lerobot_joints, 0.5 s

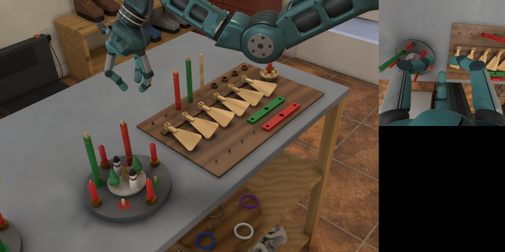R joints -39 48 72 24 -86 146, 500 399 201, 1 0 -100, -20 -98 0, 34, tips 0 -25 152, 22 13 152, -22 13 152. Torso joints 725. Base. Camera -298 685 690, 70 -38 -60, -51 -86 -5
{"j1.pos": -39.3, "j2.pos": 47.7, "j3.pos": 71.6, "j4.pos": 23.6, "j5.pos": -86.3, "j6.pos": 146.1, "grip.pos": 23, "thumb_x.pos": 0.0, "thumb_y.pos": -25.5, "thumb_z.pos": 152.2, "index_x.pos": 21.9, "index_y.pos": 12.6, "index_z.pos": 152.2, "middle_x.pos": -21.8, "middle_y.pos": 12.6, "middle_z.pos": 152.1, "t1.pos": 724.5, "forward.pos": 0.0, "left.pos": 0.0, "turn_left.pos": 0.0}

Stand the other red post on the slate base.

{"j1.pos": -25.3, "j2.pos": 47.0, "j3.pos": 70.6, "j4.pos": 32.7, "j5.pos": -92.6, "j6.pos": 131.6, "grip.pos": 23, "thumb_x.pos": 0.0, "thumb_y.pos": -25.5, "thumb_z.pos": 152.2, "index_x.pos": 22.0, "index_y.pos": 12.7, "index_z.pos": 152.2, "middle_x.pos": -21.8, "middle_y.pos": 12.7, "middle_z.pos": 152.1, "t1.pos": 724.5, "forward.pos": 0.0, "left.pos": 0.0, "turn_left.pos": 0.0}
